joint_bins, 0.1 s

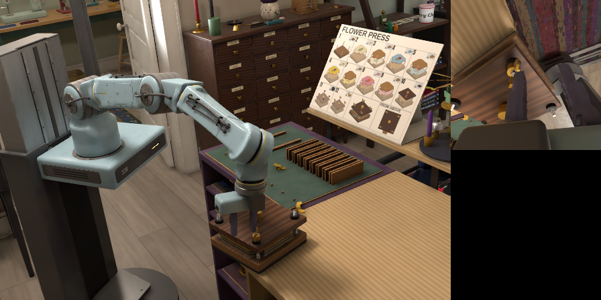R joints 20 73 -13 34 -20 89 -8, 712 -300 124, -6 -9 -99, -69 -72 11, 34. Torso joints 569. Base. Camera 1143 -1207 788, -42 80 -42, 90 42 -10

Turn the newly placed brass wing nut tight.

131 126 136 131 125 127 93 120 128 128 128 128
